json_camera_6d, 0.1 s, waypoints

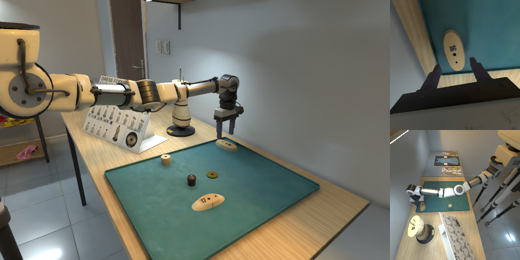R 135 17 995, -1 92 38, -76 24 -61, 68. Base. Camera 447, 2 -93 -37
{"arm": {"position": [0.135, 0.017, 0.995], "rotation": [0.653, 0.297, -0.697, -0.758, 0.238, -0.608], "gripper": 0.068}, "base": [0.000, 0.000, 0.000]}

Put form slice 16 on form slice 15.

{"arm": {"position": [0.138, 0.032, 0.996], "rotation": [0.647, 0.294, -0.704, -0.762, 0.234, -0.603], "gripper": 0.068}, "base": [0.000, 0.000, -0.001]}
